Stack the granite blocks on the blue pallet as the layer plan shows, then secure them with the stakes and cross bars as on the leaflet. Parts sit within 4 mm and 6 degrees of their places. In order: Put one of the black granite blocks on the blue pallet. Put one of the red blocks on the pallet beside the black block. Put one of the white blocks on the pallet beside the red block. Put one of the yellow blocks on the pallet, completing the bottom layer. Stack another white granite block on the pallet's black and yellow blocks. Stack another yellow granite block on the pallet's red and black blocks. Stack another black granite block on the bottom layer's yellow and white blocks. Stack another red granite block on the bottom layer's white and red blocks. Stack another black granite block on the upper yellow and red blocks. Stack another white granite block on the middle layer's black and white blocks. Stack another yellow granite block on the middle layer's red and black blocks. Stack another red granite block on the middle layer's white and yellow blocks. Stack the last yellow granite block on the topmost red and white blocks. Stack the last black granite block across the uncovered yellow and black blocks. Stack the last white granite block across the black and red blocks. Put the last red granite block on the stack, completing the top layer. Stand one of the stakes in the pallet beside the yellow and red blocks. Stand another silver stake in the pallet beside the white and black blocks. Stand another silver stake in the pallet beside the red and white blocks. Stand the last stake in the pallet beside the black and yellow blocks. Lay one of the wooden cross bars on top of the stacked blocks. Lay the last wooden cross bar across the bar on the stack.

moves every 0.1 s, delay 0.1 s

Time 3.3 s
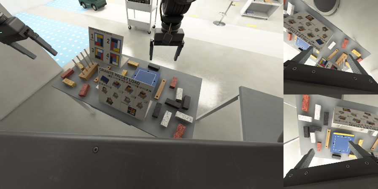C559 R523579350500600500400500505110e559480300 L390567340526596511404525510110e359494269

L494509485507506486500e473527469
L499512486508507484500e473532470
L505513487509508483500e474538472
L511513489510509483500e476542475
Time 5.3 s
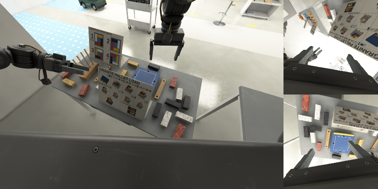C559 R523579350500600500400500505110e559480300 L433584336592540502474555579110e342557274

L525503506506511503500e512492532
L523502505507510505500e511486530
L520502505507509507500e512483528
L517504505504508508500e514480527
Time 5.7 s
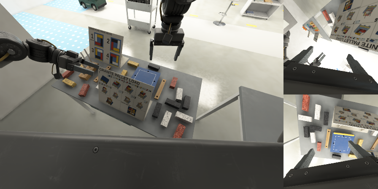C559 R523579350500600500400500505110e559480300 L443585338588547492483546587110e347552286

L513508505500506511500e516475527
L507512506496502516500e518470526
L501514506492498520500e519469525
L494514507490494523500e521466523
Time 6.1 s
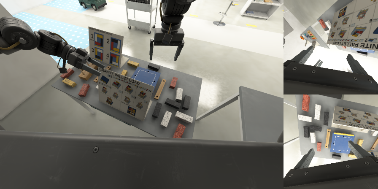C559 R523579350500600500400500505110e559480300 L446590341576563486477546586110e355540297

L488513507491492524500e522465520
L482509509493490525500e521464516
L478505509495490524500e521464512
L476501508497489523500e520465508
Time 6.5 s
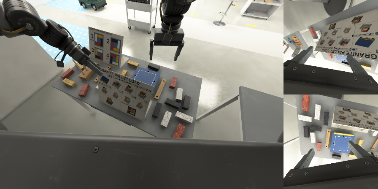C559 R523579350500600500400500505110e559480300 L439594345552584486450543576110e363526304

L474497508498489522500e519466505
L474493508500490520500e518467502
L474490507501491518500e517469500
L475488505502491517500e515472498
